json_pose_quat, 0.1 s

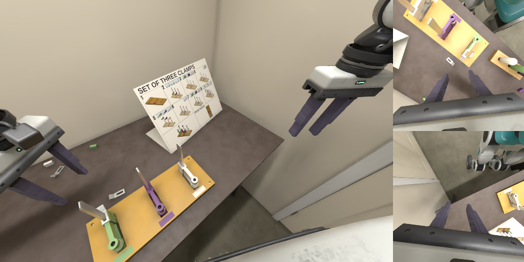R 339 -370 1068, 0 0 -100, 15 99 0, 50. L 351 252 1008, -1 0 -100, -96 29 1, 63. Base. Camera 149 -18 1337, 68 -15 -72, -22 -97 0
{"right": {"position": [0.339, -0.370, 1.068], "rotation": [0.002, 0.074, 0.997, 0.002], "gripper": 0.050}, "left": {"position": [0.351, 0.252, 1.008], "rotation": [0.006, 0.594, -0.804, -0.001], "gripper": 0.063}, "base": [0.000, 0.000, 0.000]}

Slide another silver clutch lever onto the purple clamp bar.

{"left": {"position": [0.372, 0.252, 0.968], "rotation": [0.002, 0.702, -0.713, 0.001]}}
